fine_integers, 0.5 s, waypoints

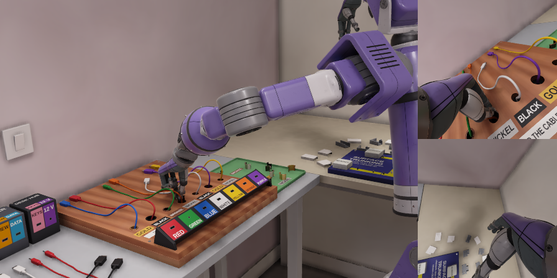R 561 -368 437, -44 18 -88, 83 -29 -47, 96, tips 15 -12 123, 21 106 124, 4 106 125, -13 107 122. L 449 475 55, -1 -3 -100, -97 -22 2, 0, tips 15 -38 124, 17 -51 126, 6 -44 66, -10 -42 59. Base. Camera -763 1141 645, 80 -52 -29, -55 -83 -5
56149,-36843,43709,-22105,-15529,3686,9600,1495,-1211,12304,2111,10566,12424,396,10633,12532,-1254,10669,12162,44945,47522,5535,24313,-19341,191,0,1517,-3763,12425,1657,-5144,12563,645,-4393,6641,-1023,-4164,5871,0,0,0

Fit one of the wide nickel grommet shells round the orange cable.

56169,-36828,43705,-22107,-15529,3688,9600,1492,-1200,12307,2113,10562,12425,393,10631,12533,-1256,10666,12164,44861,47374,5294,25519,-20417,3009,0,1598,-4414,12233,1738,-4574,12383,643,-4395,6632,-1024,-4167,5868,17,7,-1
